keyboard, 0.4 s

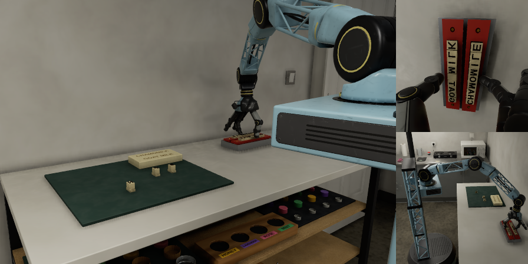R 251 331 1522, 7 99 -7, -61 10 78, 81, tips 0 -53 176, 30 125 156, 0 51 178, -30 125 157. Base. Camera 395, 0 21 98, 100 -2 0

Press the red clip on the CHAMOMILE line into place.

> a1 f9 z2
